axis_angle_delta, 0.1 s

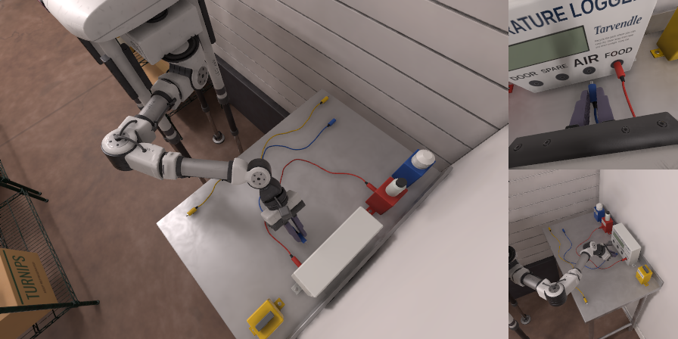R 860 -119 55, 75 -7 -66, -7 -100 2, 13. Base. Camera 920 -255 803, -37 23 -90, 69 72 -10

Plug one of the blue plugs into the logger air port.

position: 0.3 0.1 -0.5; rotation: -0.05 -0.08 1.00 0.7; gripper: 0.0
base: 0.0 0.0 0.0
